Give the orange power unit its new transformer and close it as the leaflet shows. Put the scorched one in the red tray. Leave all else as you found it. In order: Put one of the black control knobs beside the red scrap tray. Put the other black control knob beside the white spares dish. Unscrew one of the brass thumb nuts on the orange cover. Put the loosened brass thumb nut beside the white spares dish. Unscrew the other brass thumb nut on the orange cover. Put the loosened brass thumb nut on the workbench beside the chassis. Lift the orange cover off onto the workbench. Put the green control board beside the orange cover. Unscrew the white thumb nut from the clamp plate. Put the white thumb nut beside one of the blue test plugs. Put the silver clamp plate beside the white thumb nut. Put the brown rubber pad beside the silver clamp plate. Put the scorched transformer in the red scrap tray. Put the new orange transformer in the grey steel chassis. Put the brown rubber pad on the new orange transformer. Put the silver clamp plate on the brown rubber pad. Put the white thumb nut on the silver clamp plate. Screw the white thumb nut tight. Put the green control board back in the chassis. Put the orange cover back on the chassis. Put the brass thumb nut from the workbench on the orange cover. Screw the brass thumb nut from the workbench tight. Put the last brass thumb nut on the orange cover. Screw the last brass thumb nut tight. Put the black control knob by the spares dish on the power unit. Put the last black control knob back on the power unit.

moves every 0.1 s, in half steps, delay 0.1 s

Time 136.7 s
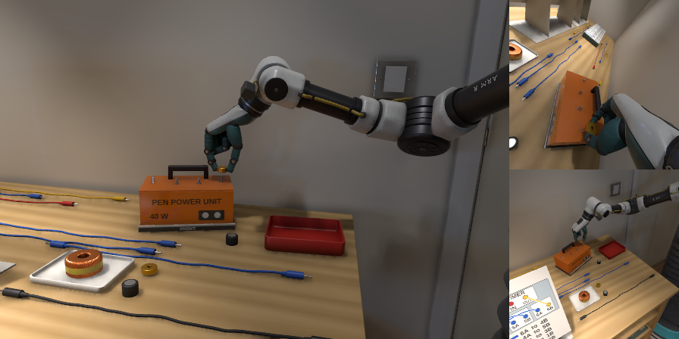C514 R482550459500600500405500532010t515530624i515565626m507545562r490543556l478542551e582523439

R510496499500512500500
R518498499500526500500
R535502501500552500500t501513497
R549510501500574500500
R559528502500590500500
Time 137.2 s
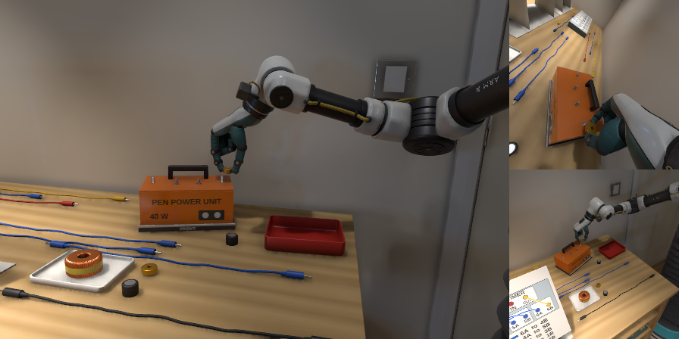C514 R486551460500600500415500553011t515529625i515565626m507545562r490543556l478542551e585523440

R561548503500594500500
R553572503500584500500
R538586501500570498500
R522580499500544498500
R510564497500522498500
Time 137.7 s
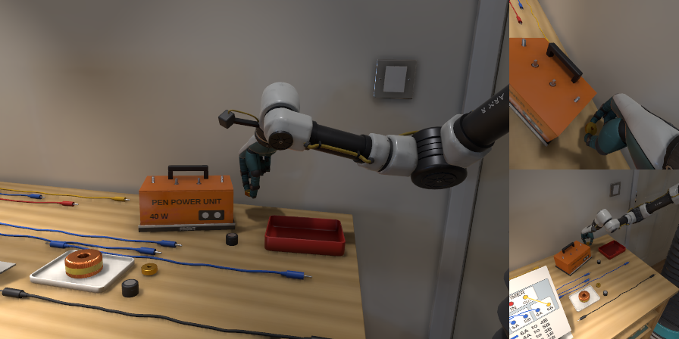C514 R498566461499600499467500594011t515529625i515565626m507545562r490543556l478542551e586537430

R504544497502508500500
R504536497
R502528498
R502522498
R502512498
